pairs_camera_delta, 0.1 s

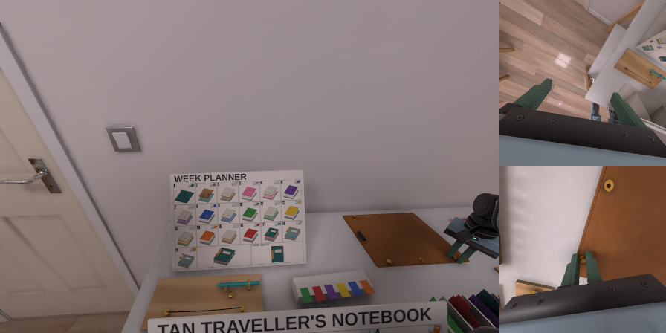R 671 293 600, 0 87 50, -55 -42 72, 13. L -435 121 224, 0 87 49, 95 -15 27, 110. Base. Camera 565, 0 -87 -49

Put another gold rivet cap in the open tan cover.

R: position x=+0 y=+1 z=+1 rotation rx=-0.1 ry=+0.0 rz=+0.0 grip=+15 | L: position x=+0 y=+0 z=+0 | base forward=+0 left=+0 turn_left=+0.0
